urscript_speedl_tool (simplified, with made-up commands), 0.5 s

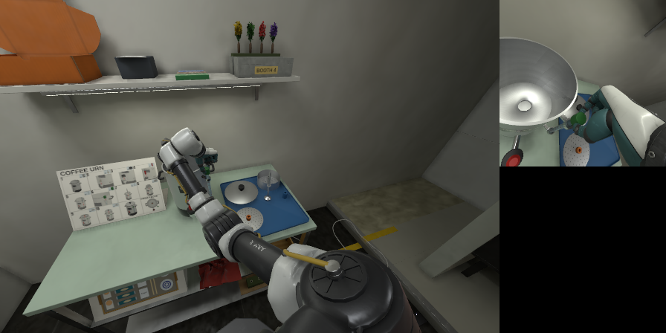R -188 440 600, 2 100 3, 22 -4 97, 11, tips 16 28 124, 15 62 125, 7 45 62, -10 43 56, -22 42 51. Base. Head -46 35. Camera 747, 1 58 82, 100 -1 0

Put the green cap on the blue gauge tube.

speedl(in_tool([0.002, -0.001, 0.023, 0.00, 0.00, 0.00]), a=5)
rq_move(255)
set_thumb([0.000, 0.000, 0.000])
set_index([0.000, 0.000, 0.000])
set_middle([0.000, 0.000, 0.000])
set_ring([0.000, 0.000, 0.000])
set_little([0.000, 0.000, 0.000])
set_base([0.000, 0.000, 0.000])
set_head([0.00, 0.00])
